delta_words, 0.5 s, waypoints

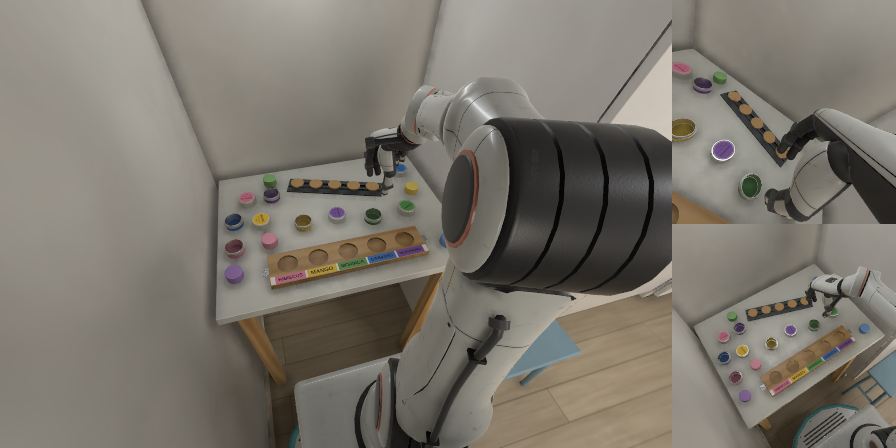R 124 519 637, -1 100 -1, -25 0 97, 64, tips 21 24 177, 33 109 178, 9 110 178, -14 57 94, -30 56 84. Camera 687, 0 74 67, 100 0 0

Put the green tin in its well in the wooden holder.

R down 93t500500500i500500500m500500500r500500500l500500500
